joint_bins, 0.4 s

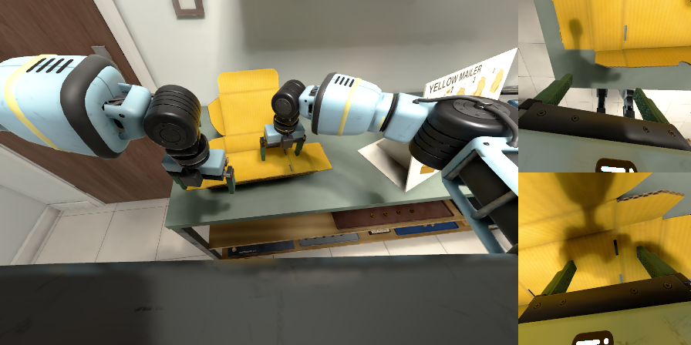R joints 111 18 -97 76 87 -80 49, 568 -83 15, 1 0 -100, 17 -99 0, 110. L joints 129 35 -105 123 94 -78 79, 398 121 96, 2 1 -100, -12 -99 -1, 110. Torso joints 414. Base. Head -1 55. Camera 179 -1 470, 57 -1 -82, -2 -100 0

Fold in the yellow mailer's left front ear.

128 128 128 128 128 128 128 255 113 153 116 136 107 137 162 255 128 128 128 128 128 128
